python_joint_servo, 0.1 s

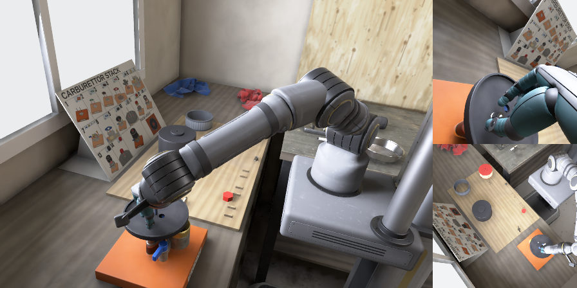R joints -65 53 -20 62 -25 76 100, 448 348 971, -1 -10 -100, 74 -67 5, 11, tips 12 22 105, 12 56 105, 6 36 62. Torso joints 586. Base. Camera 209 779 1430, 21 -84 -49, -95 -29 9
arm.servo_j([-1.143, 0.921, -0.348, 1.080, -0.430, 1.327, 1.752])
arm.gripper.move(0.011)
arm.move_thumb(0.012, 0.022, 0.105)
arm.move_index(0.012, 0.056, 0.105)
arm.move_middle(0.006, 0.036, 0.062)
torso.move(0.586)
base.move(0.000, 0.000, 0.000)

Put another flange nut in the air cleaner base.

arm.servo_j([-1.144, 0.912, -0.349, 1.078, -0.431, 1.336, 1.746])
arm.move_thumb(0.012, 0.023, 0.105)
arm.move_index(0.013, 0.057, 0.105)
arm.move_middle(0.005, 0.036, 0.062)
